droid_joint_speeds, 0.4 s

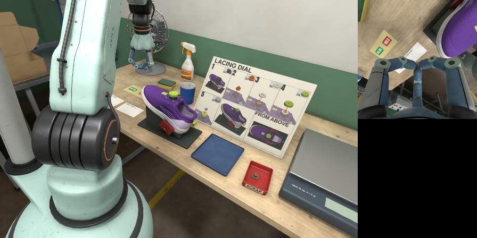R joints -33 27 88 -4 60 -162, 448 293 215, 1 0 -100, -96 -29 -1, 9, tips 0 -12 132, 12 6 131, -10 6 132. Torso joints 306. Base. Camera -149 -314 572, 67 45 -59, 60 -80 6

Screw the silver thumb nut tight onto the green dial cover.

[0.37, -0.40, 0.59, 0.02, -0.21, -0.07, 1.00, 0.000, 0.000, 0.000, 0.000, 0.000, 0.000, 0.000, 0.000, 0.000, 0.000, 0.000, 0.000, 0.000]
